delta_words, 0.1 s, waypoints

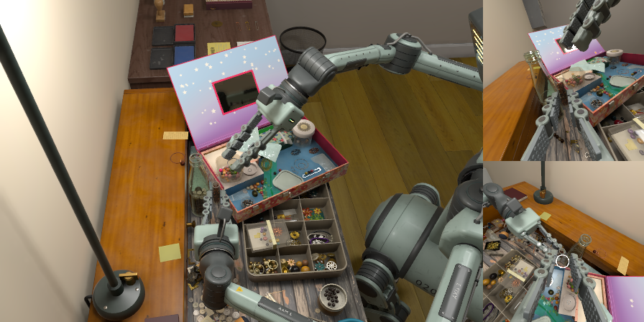R -6 661 600, -64 67 -37, -50 0 87, 26. L -48 754 560, -5 28 96, 100 0 5, 15. Camera 856, 1 75 67, 100 -1 0

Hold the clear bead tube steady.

R right 0 tipnear 1 tipleft 1 close 7 L right 12 up 15 away 8 ccw 3 close 4
